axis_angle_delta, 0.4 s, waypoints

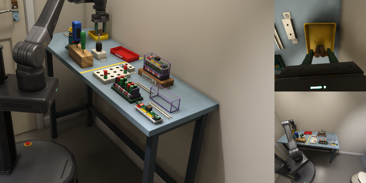R 324 647 56, 0 0 -100, 78 63 0, 47. Base. Camera 628 -1509 849, -1 87 -50, 100 5 7

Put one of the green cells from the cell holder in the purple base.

position: 0.8 -2.1 6.7; rotation: 0.99 0.17 0.03 0.1
base: 0.0 0.0 0.0
